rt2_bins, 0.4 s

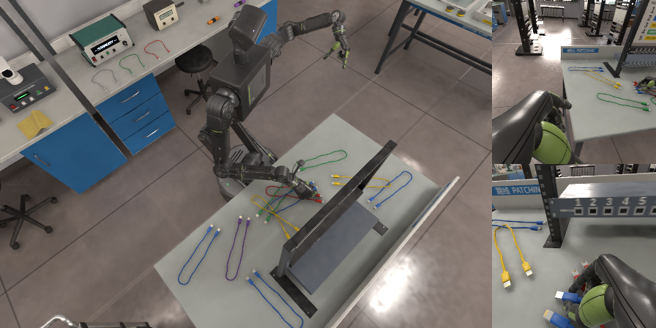R 529 -176 14, 28 56 -78, 89 -45 0, 3, tips 16 34 124, 16 60 125, 7 44 69, -10 41 61, -22 40 55. L 332 422 287, -11 -63 -77, -99 17 1, 72, tips 15 12 123, 16 -105 124, 6 -44 75, -10 -40 67, -21 -39 60. Base. Camera 604 -819 1322, -30 40 -87, 85 52 -6

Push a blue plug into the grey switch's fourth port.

0 128 128 124 128 128 128 255 128 130 128 128 128 128 128 128 127 128 129 127 128 129 127 127 128 128 128 128 128 64 128 128 128 128 128 128 128 128 128 128 128 128 128 128 128 128 128 128
